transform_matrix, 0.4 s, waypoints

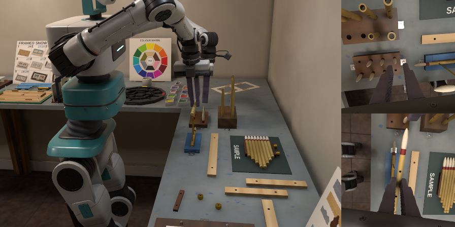R 418 37 179, 8 7 -99, 99 -13 7, 11. L 456 211 134, -6 -6 -100, 2 -100 6, 24. Base. Camera 447 -1201 628, -9 92 -37, 100 9 -3
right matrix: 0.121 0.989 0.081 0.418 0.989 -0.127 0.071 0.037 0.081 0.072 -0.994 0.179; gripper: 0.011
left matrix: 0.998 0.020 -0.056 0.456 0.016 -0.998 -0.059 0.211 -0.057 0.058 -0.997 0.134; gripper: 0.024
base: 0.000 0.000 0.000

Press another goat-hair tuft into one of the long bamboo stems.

right matrix: 0.047 0.999 -0.005 0.409 0.999 -0.047 0.002 0.035 0.001 -0.005 -1.000 0.153; gripper: 0.000
left matrix: 0.999 -0.045 0.004 0.450 -0.045 -0.999 0.001 0.217 0.004 -0.001 -1.000 0.034
